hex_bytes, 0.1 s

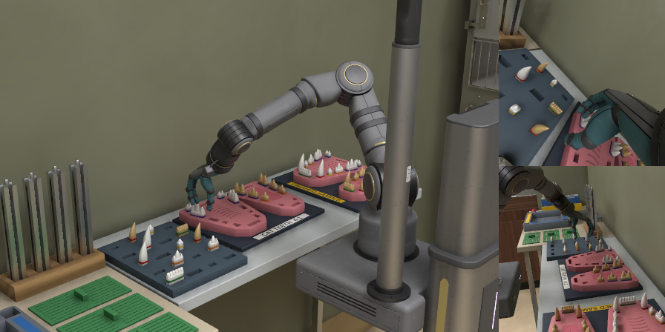R -114 702 1655, 0 100 0, -70 1 71, 41, tips 13 13 105, 18 66 105, 4 66 105. Base. Camera 1605, 0 34 94, 100 0 0

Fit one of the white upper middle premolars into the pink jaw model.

8037F57FB8008008007F080080080080080080080080080072A864800
